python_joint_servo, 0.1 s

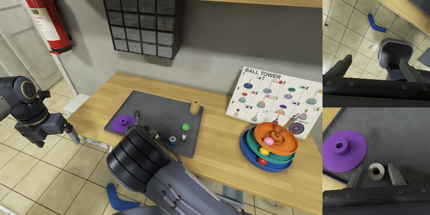R joints -68 72 -40 93 -34 7 78, 539 120 34, 66 7 -75, 10 -99 0, 54. L joints 7 -6 -4 105 -20 77 -2, 327 355 250, 0 0 -100, 9 -100 0, 110. Torso joints 495. Base. Head 0 45. Camera 53 2 692, 71 0 -71, 0 -100 0
right.servo_j([-1.182, 1.257, -0.695, 1.616, -0.601, 0.129, 1.366])
right.gripper.move(0.054)
left.servo_j([0.130, -0.106, -0.077, 1.841, -0.358, 1.347, -0.042])
left.gripper.move(0.110)
torso.move(0.495)
base.move(0.000, 0.000, 0.000)
head.move(-0.004, 0.784)

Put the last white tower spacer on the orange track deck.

right.servo_j([-1.183, 1.265, -0.697, 1.614, -0.598, 0.127, 1.369])
right.gripper.move(0.014)
head.move(-0.002, 0.784)
